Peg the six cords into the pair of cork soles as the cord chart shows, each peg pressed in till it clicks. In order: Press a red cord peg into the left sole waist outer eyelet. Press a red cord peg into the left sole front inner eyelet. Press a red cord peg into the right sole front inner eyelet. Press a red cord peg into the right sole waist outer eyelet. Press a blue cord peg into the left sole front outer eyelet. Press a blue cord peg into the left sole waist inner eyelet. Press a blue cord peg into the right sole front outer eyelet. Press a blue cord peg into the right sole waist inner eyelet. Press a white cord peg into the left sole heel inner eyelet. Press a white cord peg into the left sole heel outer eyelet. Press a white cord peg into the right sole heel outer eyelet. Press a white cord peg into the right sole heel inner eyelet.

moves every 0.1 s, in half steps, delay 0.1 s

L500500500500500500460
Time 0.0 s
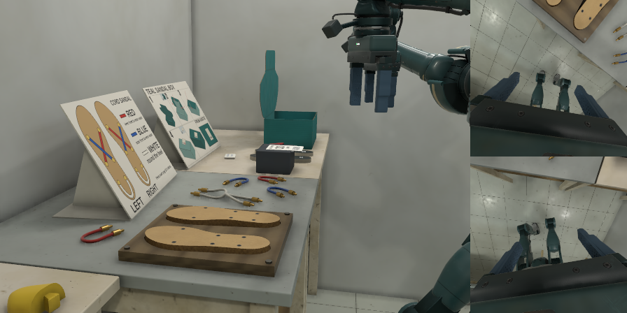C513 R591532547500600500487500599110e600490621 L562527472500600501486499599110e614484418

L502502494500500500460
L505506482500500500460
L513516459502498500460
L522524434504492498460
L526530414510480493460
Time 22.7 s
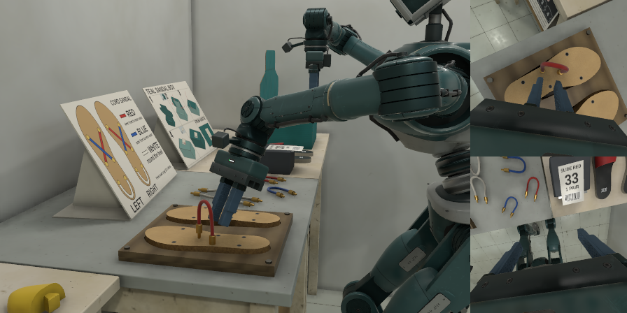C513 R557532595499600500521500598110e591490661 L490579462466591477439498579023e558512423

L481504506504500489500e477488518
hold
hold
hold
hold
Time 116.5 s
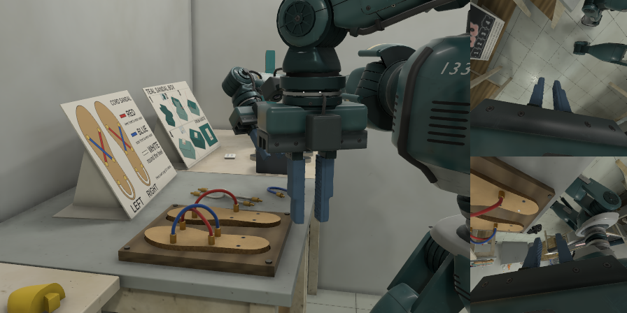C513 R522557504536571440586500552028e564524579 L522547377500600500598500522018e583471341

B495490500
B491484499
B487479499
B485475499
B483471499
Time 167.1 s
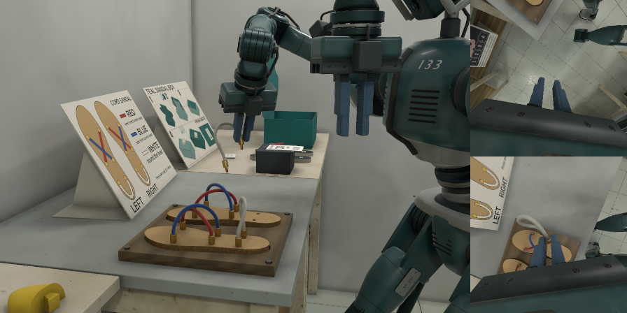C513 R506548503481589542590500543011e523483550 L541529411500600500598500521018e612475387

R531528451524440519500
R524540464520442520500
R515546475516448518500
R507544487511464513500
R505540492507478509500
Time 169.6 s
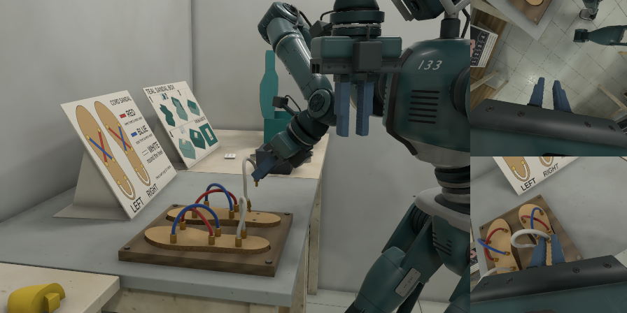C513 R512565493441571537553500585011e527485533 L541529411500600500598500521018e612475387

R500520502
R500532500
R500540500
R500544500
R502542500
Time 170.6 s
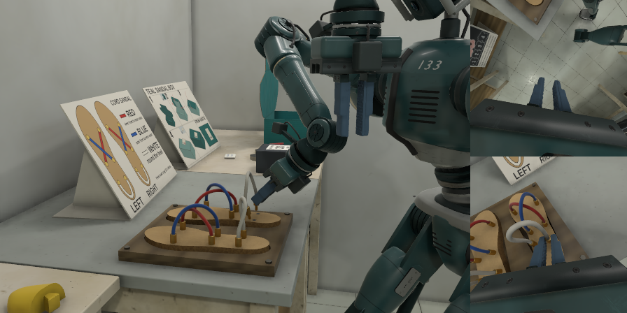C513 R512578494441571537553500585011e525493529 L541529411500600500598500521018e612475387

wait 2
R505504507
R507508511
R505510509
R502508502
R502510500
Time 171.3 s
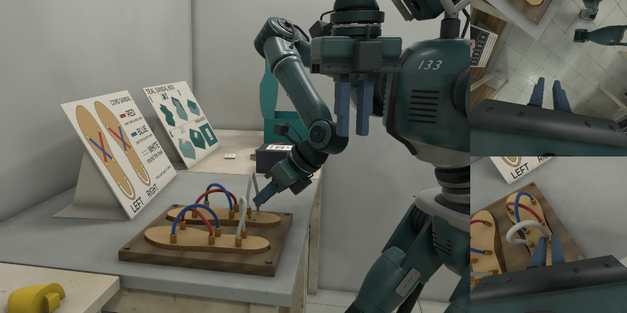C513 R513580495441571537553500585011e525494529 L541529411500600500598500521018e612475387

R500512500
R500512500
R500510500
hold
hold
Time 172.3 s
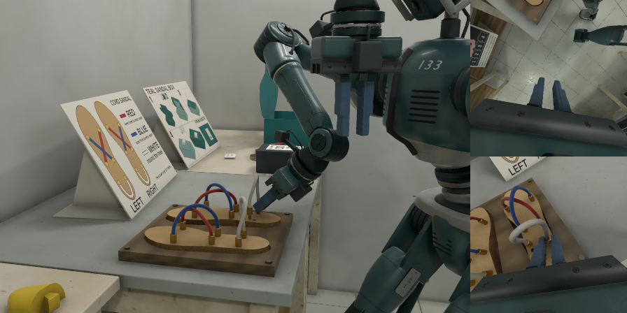C513 R513583495440571537553500585011e524496528 L541529411500600500598500521018e612475387

R500528500
R502530500497498494500
R502528500
hold
R502526500497500492500
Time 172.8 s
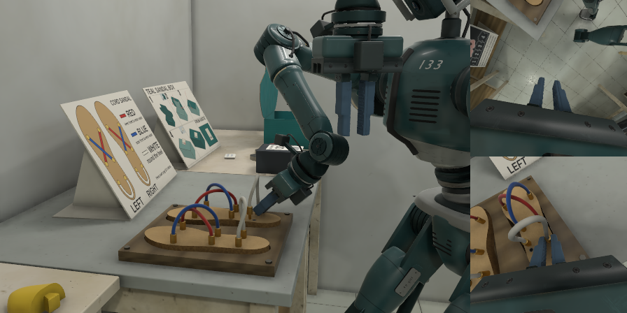C513 R513585495440571537553500585011e524497528 L541529411500600500598500521018e612475387

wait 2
R502518500
R502512500
R502506500
R502502500498500496510
R502502500498500496507
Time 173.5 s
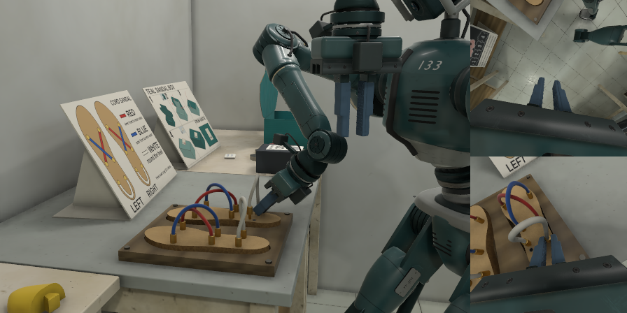C513 R513585495441572536553500585011e524497529 L541529411500600500598500521018e612476387

hold
R500502498
R500500498
R509494493498500496500
R515488487495500491505e504486502
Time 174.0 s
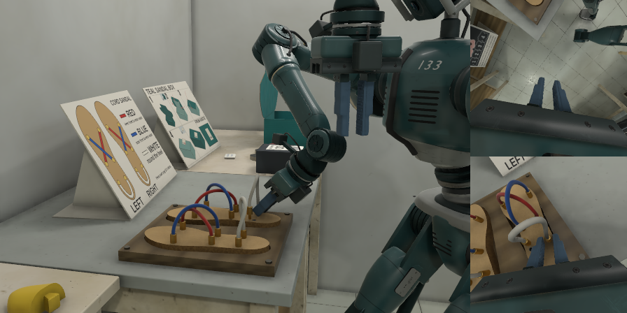C513 R514584495443574536553500585018e524497529 L541529411500600500598500521018e612475387

R513480473491500487500
R506474456486500480500
R493480453484500476500
R480490458486500477500
R477498474490500483500
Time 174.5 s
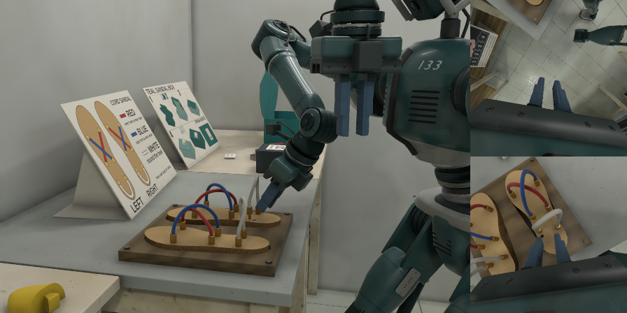C513 R514580485457586527553500585023e522495533 L541529411500600500598500521018e612475387

R481500488493500489500
hold
R498502500498500498500
R500502500
hold
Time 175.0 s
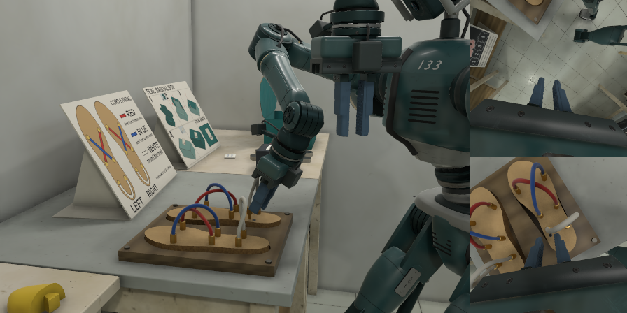C513 R512580483462589524553500585023e521496536 L541529411500600500598500521018e612475387

hold
hold
R491504509498500498500
R482508516497500494500
R480510520495500493500
R482510516495500493500
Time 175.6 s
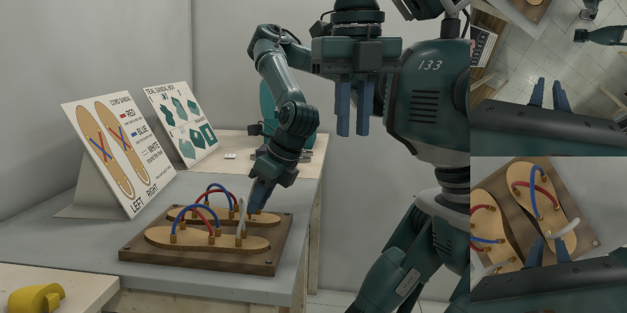C513 R509581486464591523553500585023e520497540 L541529411500600500598500521018e612475387

R489506509
hold
hold
R500500500500500500477
hold
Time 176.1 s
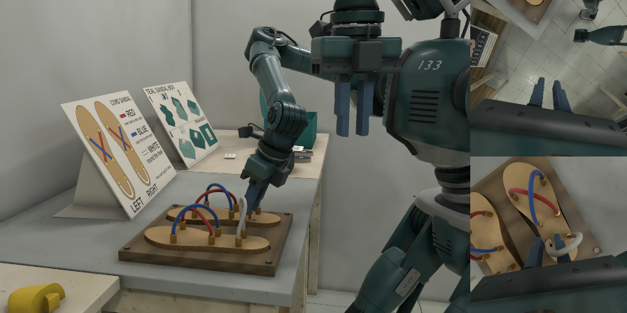C513 R507582487466592521553500585023e519498543 L541529411500600500598500521018e612475387

hold
hold
hold
hold
hold
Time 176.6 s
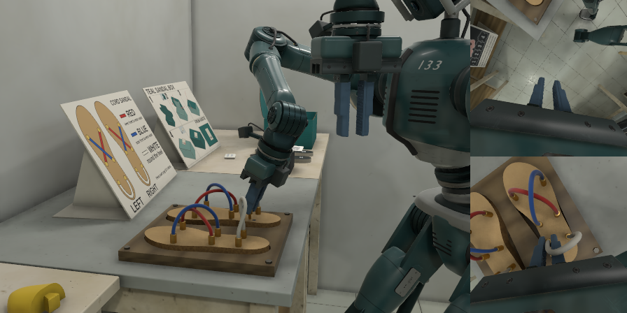C513 R507582487466592521553500585011e519498543 L541529411500600500598500521018e612475387

hold
R500492500502496500500
R500486498502492500500
R507482495502484502500
R511484493502480504500
R511492493502482504500
R507500495500488502500
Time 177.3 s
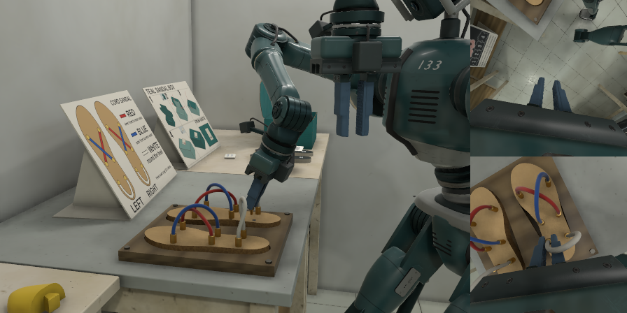C513 R509578486462591518542500591011e520495543 L541529411500600500598500521018e612475387

R504504496
hold
hold
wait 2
R500502500502500504500
R502506498503500506500
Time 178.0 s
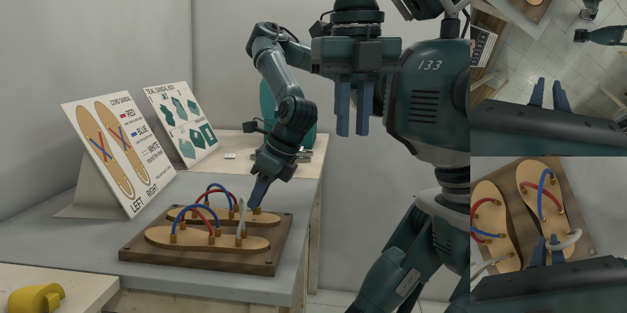C513 R510579486461591516539500592011e520495542 L541529411500600500598500521018e612475387

R502510498
R500512500
R500514502
R500512500
R500512500
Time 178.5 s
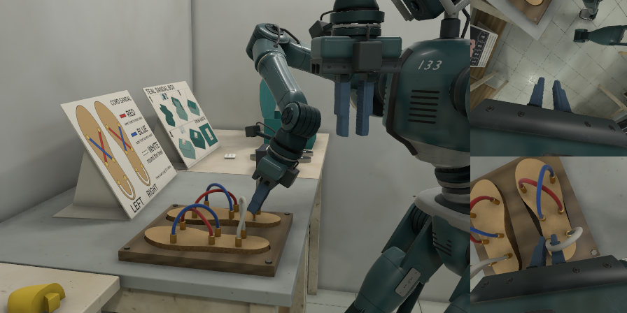C513 R510582486459589518539500592011e520496540 L541529411500600500598500521018e612475387

R500510500
hold
hold
hold
R500512500
R502518500
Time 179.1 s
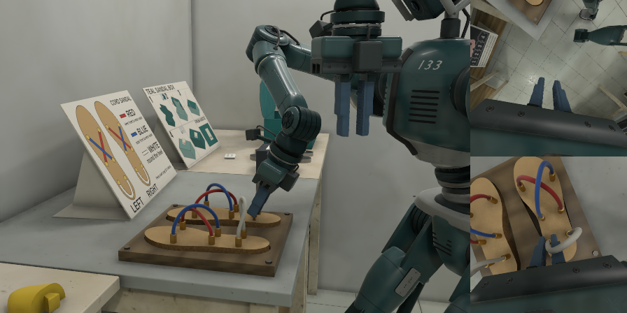C513 R510583486458589518539500592011e520497540 L541529411500600500598500521018e612475387

R502522500498500498500
R502526500498498496500
R502530500499498494500
R502530500499500494500
R502528500
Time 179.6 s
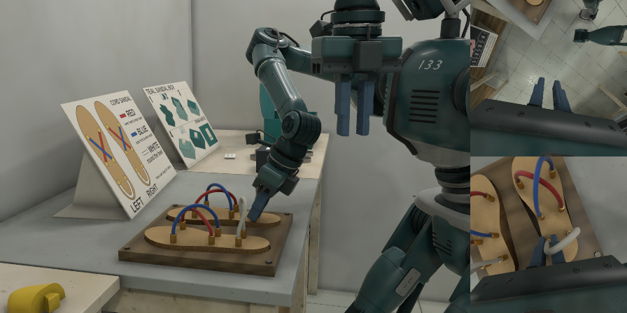C513 R510585486459589517539500592011e519499540 L541529411500600500598500521018e612475387

R502526500499500494500
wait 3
R502520500
R502512500
R502506500
R502502498498500496510
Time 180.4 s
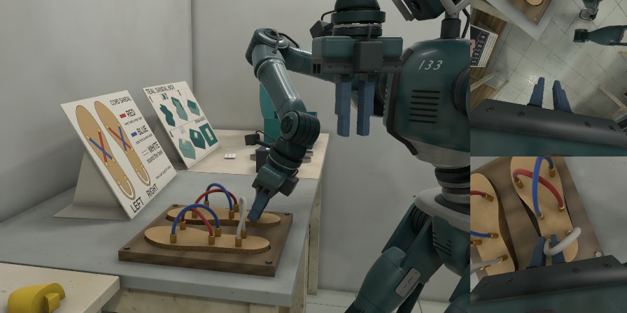C513 R510585486460590517539500592011e519499540 L541529411500600500598500521018e612476387

R502500498500500498507
hold
hold
hold
R508494497
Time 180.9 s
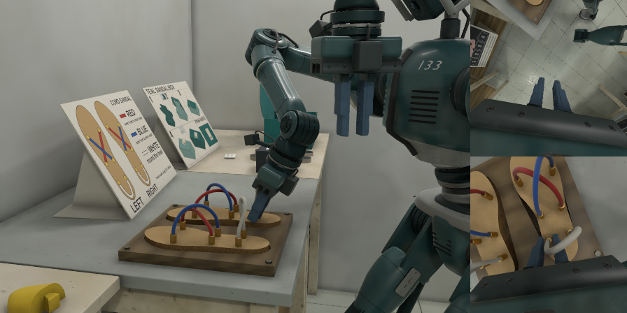C513 R510585485460590517539500592018e519499540 L541529411500600500598500521018e612475387

R519486492
R534472485
R546456479
R555440477
R555428477500500500540
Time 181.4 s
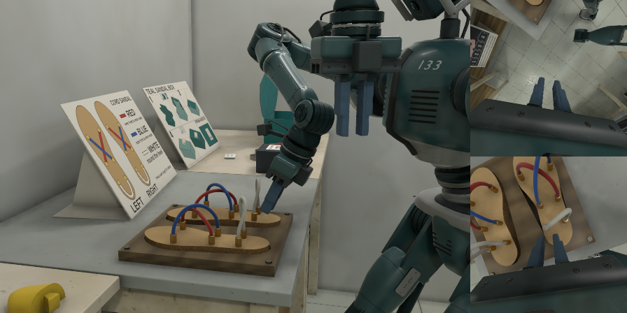C513 R520576481461590517539500592018e522494537 L541529411500600500598500521018e612475387

R548422479500500500540e523452486
R542420480500500500538
R538416482
R534418485
R527430487
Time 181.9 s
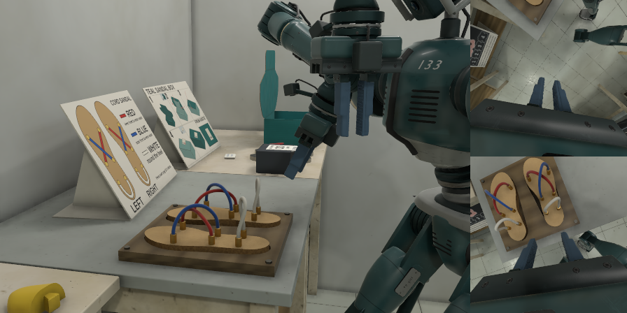C513 R531555477460590517539500592058e528482535 L541529411500600500598500521018e612475387

R521446490
R515462493
R508478497
R504490498
hold
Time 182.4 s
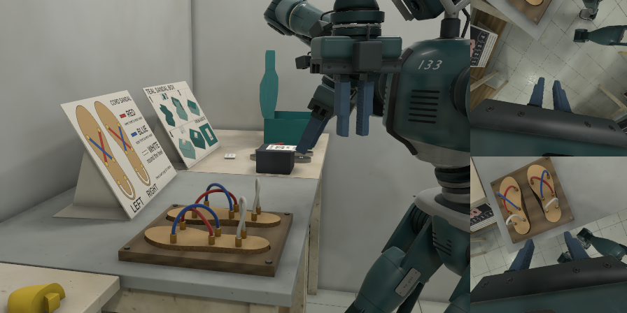C513 R535546475461590517539500592060e531478534 L541529411500600500598500521018e612475387

hold
hold
hold
hold
hold
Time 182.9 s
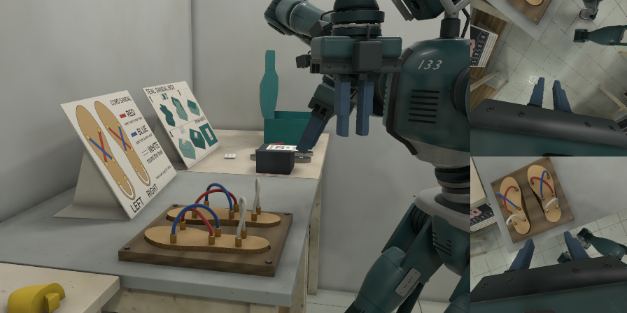C513 R535545475461590517539500592060e531478534 L541529411500600500598500521018e612475387

hold
hold
hold
hold
hold
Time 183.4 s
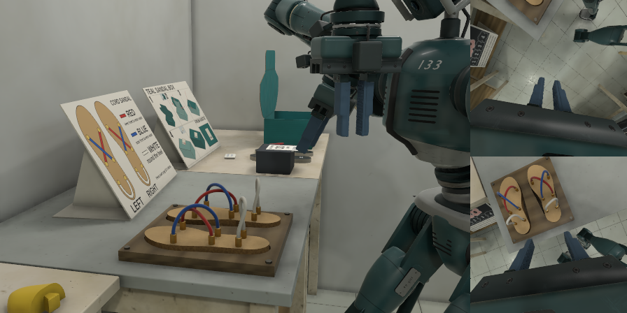C513 R535546475461590517539500592060e531478534 L541529411500600500598500521018e612475387

done
